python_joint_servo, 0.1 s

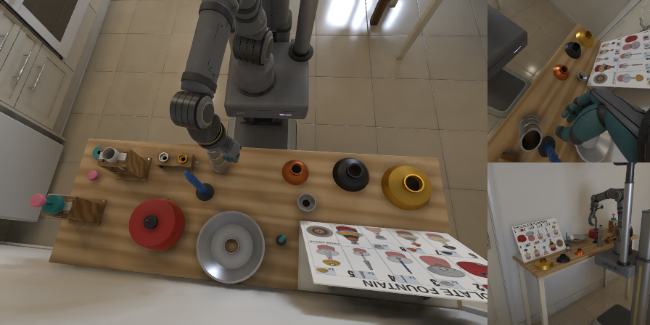R joints 17 3 6 103 11 73 -88, 400 -57 214, -13 -42 -90, 26 86 -44, 17, tips 13 25 104, 18 53 105, 4 55 105. Torso joints 523. Base. Camera 642 74 823, -33 -11 -94, -8 99 -8
arm.servo_j([0.302, 0.061, 0.101, 1.794, 0.190, 1.278, -1.530])
arm.gripper.move(0.017)
arm.move_thumb(0.013, 0.025, 0.104)
arm.move_index(0.018, 0.053, 0.105)
arm.move_middle(0.004, 0.055, 0.105)
torso.move(0.523)
base.move(0.000, 0.000, 0.000)

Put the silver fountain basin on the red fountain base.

arm.servo_j([0.198, 0.202, 0.183, 1.723, 0.049, 1.228, -1.623])
arm.gripper.move(0.007)
arm.move_thumb(0.013, 0.029, 0.103)
arm.move_index(0.018, 0.051, 0.104)
arm.move_middle(0.004, 0.053, 0.104)
